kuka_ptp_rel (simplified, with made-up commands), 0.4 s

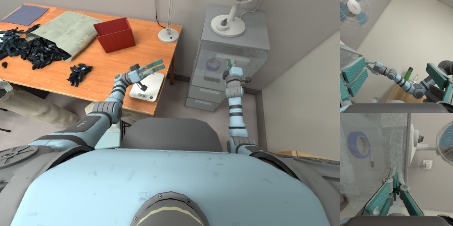R joints 15 12 86 -19 -22 -60, 604 -328 187, 97 -20 -13, 13 -3 99, 0. L joints 39 7 36 121 -100 -68, 471 65 273, 2 -89 45, -84 23 49, 120. Torso joints 263. Camera 79 2 655, 40 1 -92, 4 -100 0

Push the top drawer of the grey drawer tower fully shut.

R: PTP_REL {A1 11.90, A2 -0.52, A3 -18.68, A4 -1.80, A5 7.35, A6 0.71}
R: GRIP(0.3)
L: PTP_REL {A1 -0.12, A2 0.01, A3 0.26, A4 0.03, A5 0.07, A6 0.10}
